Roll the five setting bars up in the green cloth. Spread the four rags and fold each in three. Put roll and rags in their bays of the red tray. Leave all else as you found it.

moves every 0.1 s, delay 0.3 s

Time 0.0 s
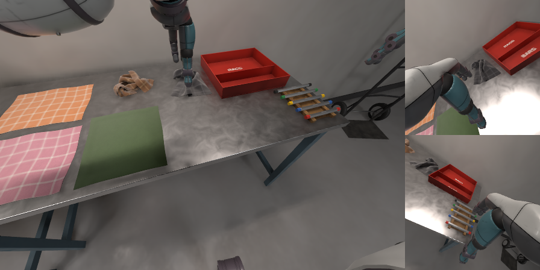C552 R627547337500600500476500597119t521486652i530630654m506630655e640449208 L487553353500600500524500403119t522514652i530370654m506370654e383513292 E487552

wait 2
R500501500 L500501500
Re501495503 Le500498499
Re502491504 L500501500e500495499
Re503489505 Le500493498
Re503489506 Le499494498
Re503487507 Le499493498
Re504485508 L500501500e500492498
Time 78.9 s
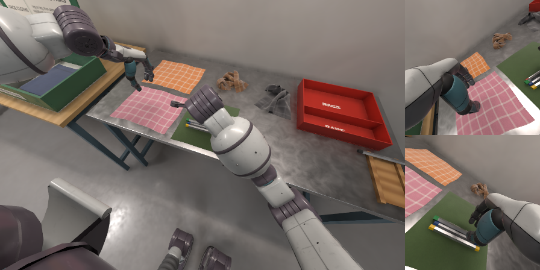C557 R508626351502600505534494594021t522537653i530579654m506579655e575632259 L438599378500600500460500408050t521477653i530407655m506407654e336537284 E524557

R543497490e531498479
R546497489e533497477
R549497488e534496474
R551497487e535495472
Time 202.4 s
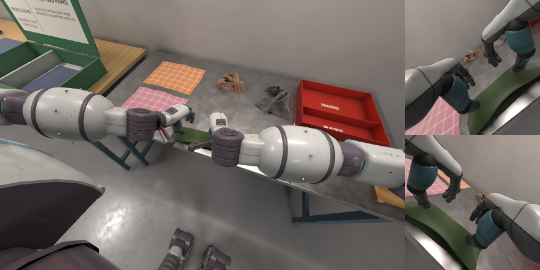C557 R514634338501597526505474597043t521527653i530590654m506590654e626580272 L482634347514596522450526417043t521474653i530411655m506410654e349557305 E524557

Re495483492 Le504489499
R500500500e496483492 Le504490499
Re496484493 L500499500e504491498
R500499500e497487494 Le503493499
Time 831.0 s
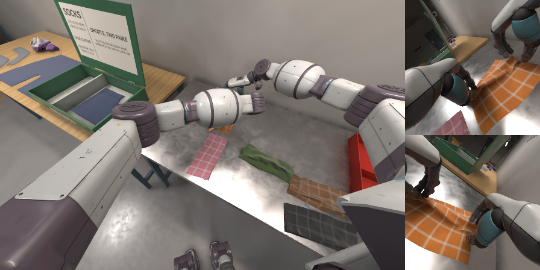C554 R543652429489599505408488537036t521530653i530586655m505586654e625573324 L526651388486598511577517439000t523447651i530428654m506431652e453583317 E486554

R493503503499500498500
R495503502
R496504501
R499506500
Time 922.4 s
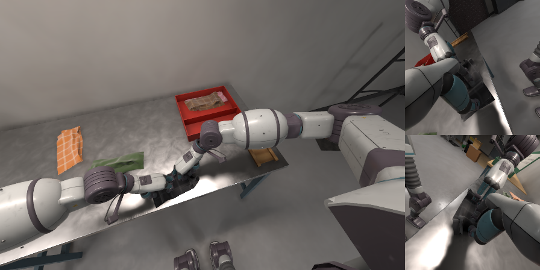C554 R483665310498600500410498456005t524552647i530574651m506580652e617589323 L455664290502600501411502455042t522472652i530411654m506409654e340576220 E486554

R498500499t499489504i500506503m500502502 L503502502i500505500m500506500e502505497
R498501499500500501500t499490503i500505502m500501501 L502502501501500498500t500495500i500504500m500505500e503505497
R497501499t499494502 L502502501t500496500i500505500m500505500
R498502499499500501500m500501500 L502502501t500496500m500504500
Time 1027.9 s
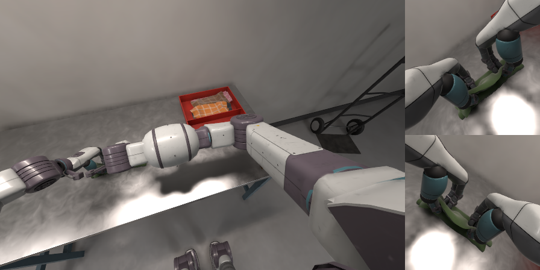C554 R413659323493600498457499590009t522543652i530571654m506573654e542608330 L386659317507600501503501400013t522459653i530426654m506424655e334555198 E486554

R500496500 L500496500t500496499i500502500
R500496500t499499500i500501500 L500496500t500496499m500502499
R500496499 L500496500t500496499i500502499m500503499
R500497499t500498500 L500496500t500499500m500502500
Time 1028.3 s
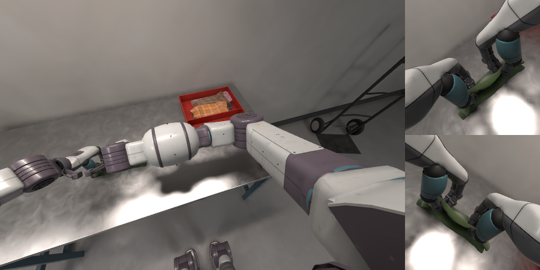C554 R413658323493600498457499590006t522545652i530570654m506573654e542607330 L386657317507600501503501400007t522455652i530428654m506426654e334554197 E486554

R500497500m500500501 L500496500t500502500i500499500
R500497500 L500497500t500503501i500498501
R500498500 L500498500t500503501m500499500
R500499500 L500499499t500503501
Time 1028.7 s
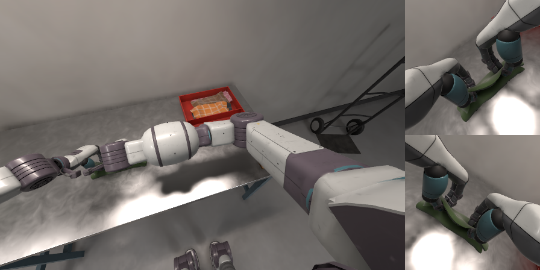C554 R413656323493600498457499590008t521544652i530571654m506573654e541607331 L386656317507600501503501400002t522451651i530430653m506428653e334554197 E486554

R500499500 L500499499
Li500499500
Rt500500501 L500500500
Lt500501500
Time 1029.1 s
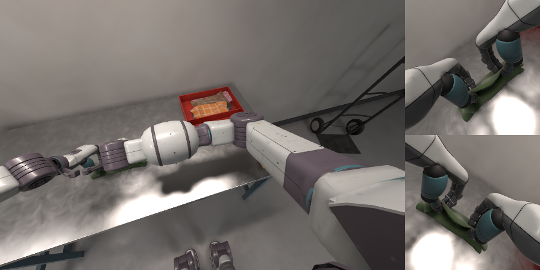C554 R413655323493600498457499590009t522543652i530571654m506573655e541606331 L386655317507600501503501400007t522455652i530428654m506428654e334553196 E486554

hold
Ri500500501
hold
Lt500499500i500501500
Rt500501500i500499500m500499500 Lt500498500
Lm500501500
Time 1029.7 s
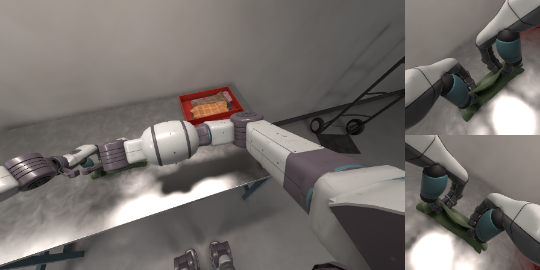C554 R413655323493600498457499590009t522543653i530572654m506573655e541606331 L386654317507600501503501400009t522456652i530427654m506427654e334553196 E486554

R500501499 L500501499
R501502498i500499500m500499500 L500502498t500501500
R501503496t500501500 L501503496
R501503495 L501503495m500499500
R501503494i500499500 L501502494i500499500
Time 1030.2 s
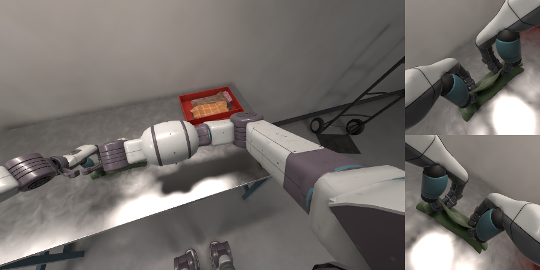C554 R413655323493600498457499590007t522544653i530571655m506572655e541606331 L386655316507600501503501400006t522455652i530428654m506428654e334553196 E486554

R502502494m500499500 L501502494t500501500
R502501494m500500499 L502502494
R501500494i500501500m500499500e499499501 L502501494t500502501i500499501m500499501
R501500493t499498500i500504500m500503500 L502500493t500505501i500495501m500495501
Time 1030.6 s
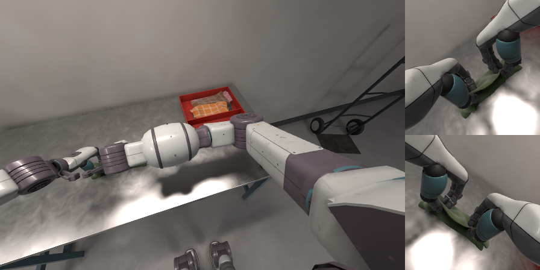C554 R414656321493600498457499590006t522544653i530570655m506571655e541607330 L386655314507600501503501400008t522456652i530428654m506427654e334553195 E486554

R502500493t499497500i500505500m500504501 L502500493
R502500493m500504500 L502500493t500504500m500496500
R502500494t500498500m500503500 L501500494i500498500
R501500495t500498500i500502500m500502500 L501500495t500502500i500498500m500498500
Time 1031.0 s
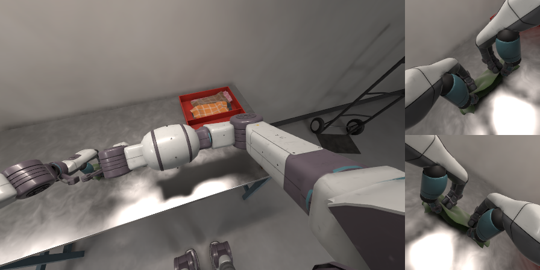C554 R414656318493600498457499590008t522544653i530572655m506572654e541608330 L387656311507600501503501400014t522459653i530425655m506425655e334552193 E486554

R500500496 L501500496m500499500
R500498498t500497500i500503500m500502500 L500498498t500503500i500498500m500497500
R500496499 L500496500t500502500i500498500m500498500
R500493501t500497500i500502500m500502500 L500493501t500503500i500498500m500498500
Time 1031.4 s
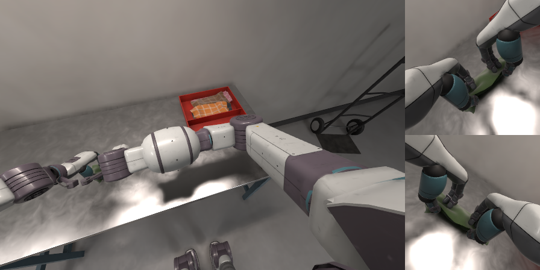C554 R415656316493600498457499590014t521541653i530575655m506576655e541609329 L388656309507600501503501400021t521462653i530421655m506421655e334551192 E486554

R500491501i500502500 L500491501t500501500
R500490502t500498500i500502500m500503500 L500490502t500503500i500497500m500498500
R499490502i500502500m500502500e497492504 L500490502t500502500
R499491502t500498500i500502500m500503500 L499491502t500503500m500497500
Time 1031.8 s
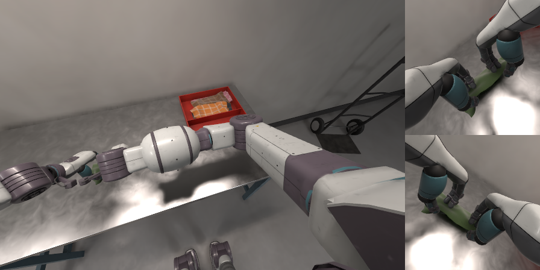C554 R415654315493600498457499590019t521538653i530578655m506578655e541608329 L388654309507600501503501400025t521464653i530419655m506419655e335550191 E486554

R499493503m500501500 L499493502t500501500m500499500
R500497503t501497500i500502500m500502500 L498497502t500503500i500498500m500497500
R501498504500501499500t501498500 L497498503500499500500t500501500m500499500
R503500505500502499500t501497500i500503500m500503500 L495500503500497501500t500503500i500497500m500497500
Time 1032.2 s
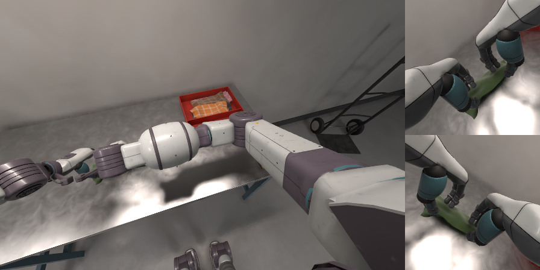C554 R415650317493600498457499590024t521536653i530580655m506581655e540606331 L388650310507600501503501400031t521467653i530416655m506416655e334549190 E486554

R505502506501502499500t500499500i500502500m500501500 L493502503500496501500t500501500i500499500m500499500
R507502508501503499500t500498500i500503500m500503500 L491503503500495501500t500503500i500498500m500497500
R508502509501504499500t500499500i500501500m500501500 L489502503500495502500t500501500m500499500
R509502510501505498500t500497500i500502500m500503500 L489502503500494502500t500503500i500497499m500497499
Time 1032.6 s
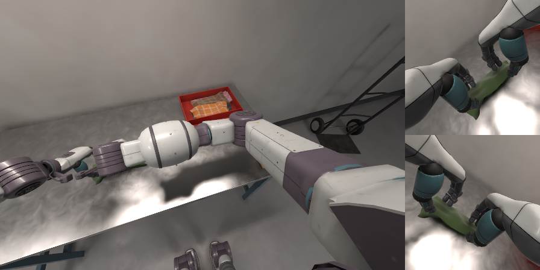C554 R415649318494600498458499591028t522534653i530582655m506582655e540605331 L386649311507600501505501400034t521469653i530415655m506415655e334549190 E486554

R510503510501505498500t500499500m500501500 L488503503500493502500t501501500i500499499m500499499
R510503510501505498500t500497500i500503500m500503500 L488504503500493502500t501503500i500498500m500498500
R510503509501505498500t500499500i500501500m500501500e504498502 L487503503500494503500t500501500
R509502508501504498500t500497500i500502500m500502500 L488502503500494503500t500504500i500496500m500496500
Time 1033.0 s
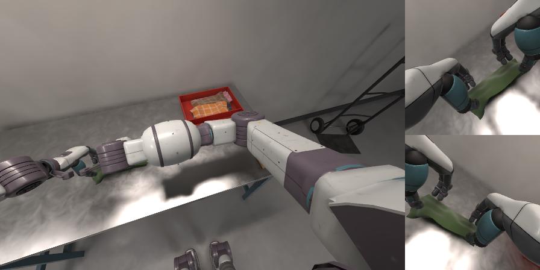C554 R419650322496600500464499593033t521531653i530585655m506585655e542606331 L381650312504600502514501401039t521471653i530412654m506412654e334550191 E486554

R508502508501504498500t500499500 L490502503500494502500t500502500i499498500m500498500
R506502506500503499500t500497500i500503500m500503500 L492503502500495501500t500504500i499497500m500497500
R505501504500502499500t500494500i500505500m500506500 L494502501500497501500t500506500i500495500m500495500
R503500503t500491500i499508500m500508500 L496501500t500509500i500492500m500492500
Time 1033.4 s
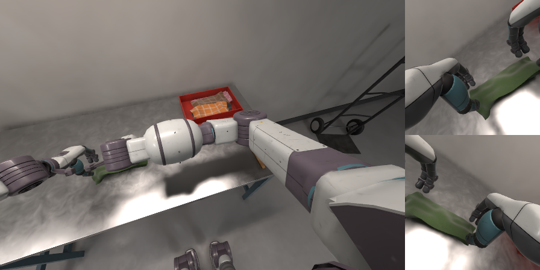C554 R423652326498600501470498595037t521529653i530587655m506587655e544605332 L376651313501600502523501403045t521474653i530409654m506409654e334550192 E486554

R501500501501501500500t500489500i499510500m500510500 Lt500511500i500490500m500490500
Rt500488500i500511500m500511500 Lt500511500i500490500m500490500
Rt500489500i500511500m500511500 Li500493500m500493500
hold
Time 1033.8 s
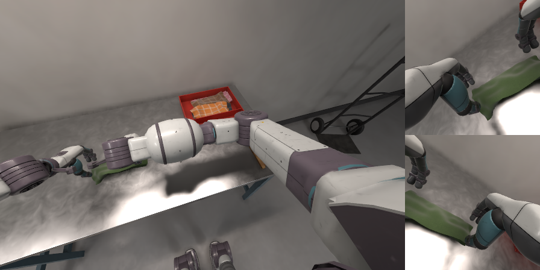C554 R425652328499600501472499596048t521524653i530592655m506593655e545606332 L374652314500600502527502404055t521480653i530404654m506404655e334551192 E486554

hold
hold
R501502500t500499500 L500502500i500499500m500499500
R501505500t500496500i500503500m500503500 L500504501t500503500i500497500m500496500
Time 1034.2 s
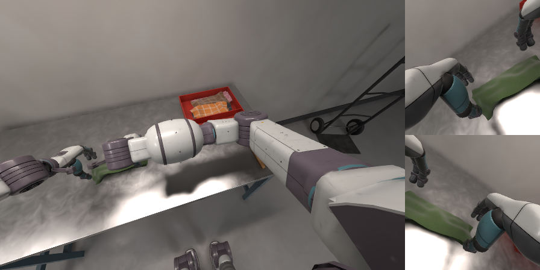C554 R425652328499600502473498596075t521511653i530606655m506606655e545606332 L374652314500600502527502404076t521490653i530394655m505394655e334551192 E486554

R501508500499500500500 L500507501499499500500
R500509500 L499509500
R500509501 L499510500499500500500i500499500e499500505
R500509500e500501500 L499510500
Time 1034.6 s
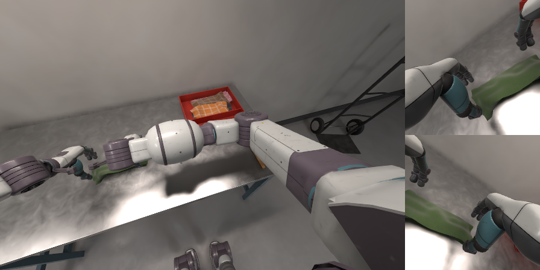C554 R425653328499600502473498596079t521508653i530607655m506608655e545606331 L374653314500600502527502404079t521492653i530393655m505392655e334551193 E486554

R501509500 L499508501499500500500
R501508501 L500509500
R501509500 L500508500
R500508500 L500507500
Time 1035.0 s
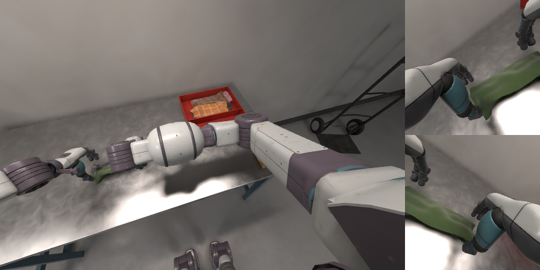C554 R425657328499600501473499596082t521507653i530609655m506609655e546607330 L373657314500600500527500404082t521493653i530391655m505390654e334552195 E486554

R500507500 L500507500
R500507500 L500508500
R500507500 L500507500
R500507499 L500506500
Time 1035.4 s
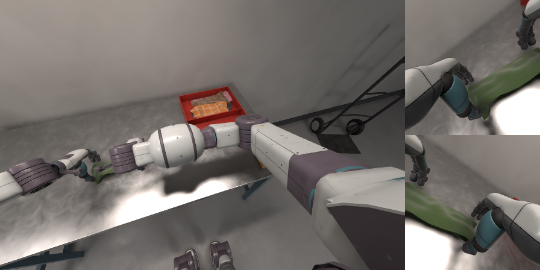C554 R426660328499600501473499596082t521507653i530609655m506609655e546608330 L373660314500600499527499404082t521493653i530391655m505390654e334553196 E486554

R500506500 L500506500
R500505500 L500506500
R500504500 L500504500
R500503500 L500503500
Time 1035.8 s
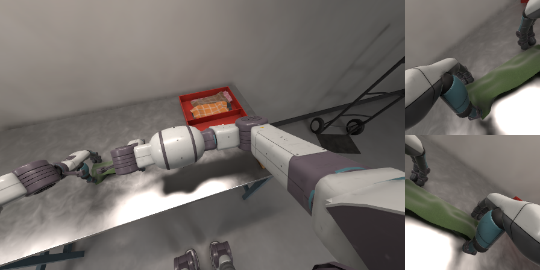C554 R426663328499600501473499596082t521507653i530609655m506609655e547610329 L373663314500600499527499404082t521493653i530391655m505390654e334554197 E486554

hold
L500503500
hold
Rt501500500 Lm501499501
Rt501501500i500499500m500498500 Lt500498500i500502500m501502501
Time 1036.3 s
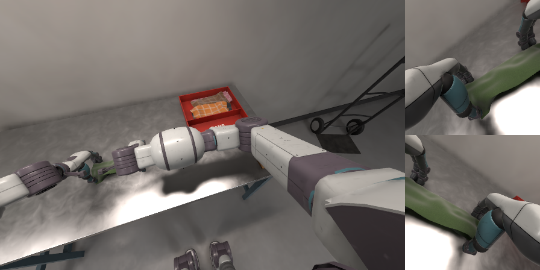C554 R426665328499600501473499596082t521507653i530609655m506609655e547611329 L373664314500600500527500404082t521493653i530391655m505391654e334555198 E486554

Rt501504500 Lt501496500m500501500
Rt501512500i500493500m500496499 Lt501491500i500506500m500503500
Rt501521499i500488500m500493499 Lt501486500i500508500m500505500
Rt501521499i500488499m500493499 L500503499t500501500i500499500m500501500
Rt500494500i500504500m500502501
Rt499484500i500510500m500505501 Lt499509500i500495500
Rt499479500i500511500 Lt500506500i500496500m500499501
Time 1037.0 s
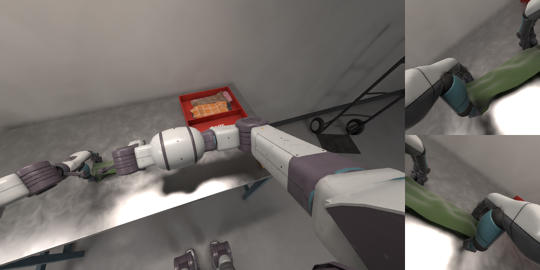C554 R426664328499600501473499596063t522519653i530601655m506604654e547611329 L373664314500600500527500404068t522484653i530397655m506394654e334555198 E486554

Rt499485500i500503500 Lt500504500i500496500
Rt500491500
Rt500501500 L500501500500500500500i500499500m500498501
Rt500506500i500499500 Li500501500
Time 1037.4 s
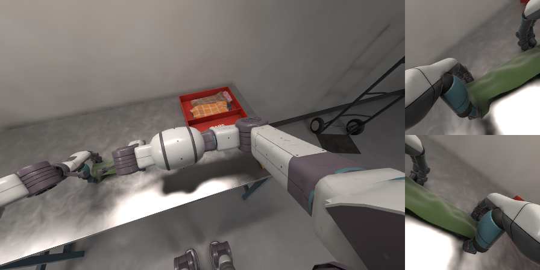C554 R426664328499600501473499596077t521509653i530608655m506607655e547611329 L373664314500600500527500404078t521492653i530394655m506394654e334555197 E486554

Rt500508500m500501500 Lt501500500i500502500
Rt500507500 Lt500498500m500498500
Rt501506500
Lt500497500i500503500m500503500
